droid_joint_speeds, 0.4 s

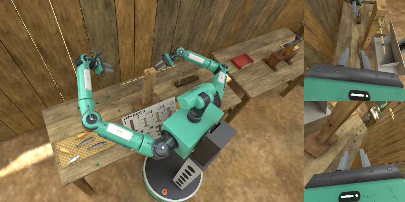R joints 52 67 -42 109 -57 57 -108, 572 -244 291, 24 86 -44, 57 24 78, 30. L joints 107 32 -91 63 -33 87 -77, 680 119 441, -21 -73 -64, -93 36 -11, 30. Torso joints 583. Base. Camera -123 613 1481, 35 -42 -84, -69 -72 8

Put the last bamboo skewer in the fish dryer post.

[0.00, 0.00, 0.00, 0.01, 0.00, 0.00, 0.01, 0.73, 0.00, 0.01, 0.00, 0.01, 0.00, 0.00, 0.00, 0.73, 0.000, -0.058, -0.129, 0.000]
